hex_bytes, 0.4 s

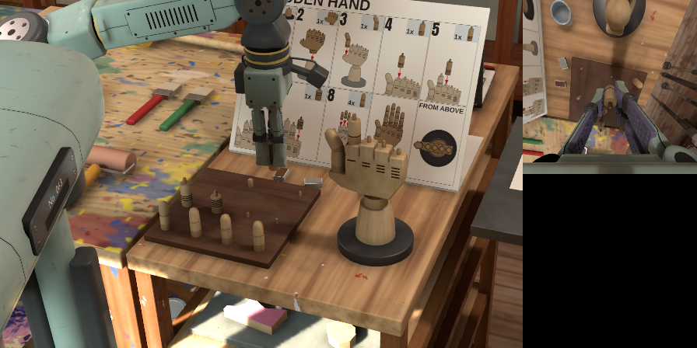R -21 657 1128, 0 100 0, -22 0 -98, 16. Base. Camera 799, -3 53 85, 100 6 0

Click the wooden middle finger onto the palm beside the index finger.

AD485948B800800800FEE800800800
